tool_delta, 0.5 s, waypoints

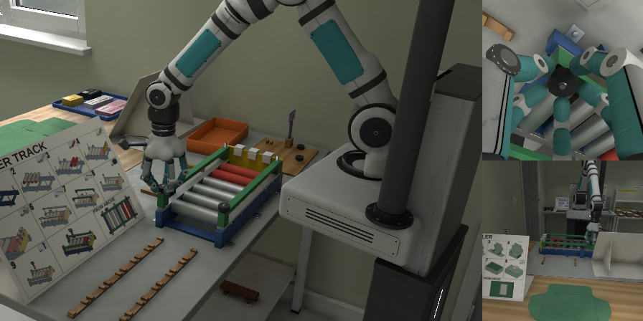R -158 636 1187, 0 100 0, 68 0 73, 35, tips 0 -25 145, 23 -8 146, 15 20 146, -16 20 146, -24 -8 146. Base. Camera 756, 3 42 91, 100 -7 0

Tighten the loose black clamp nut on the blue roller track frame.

R500500500500500383502t500499501i501499501m501501500r500501501l500500501 B500500500
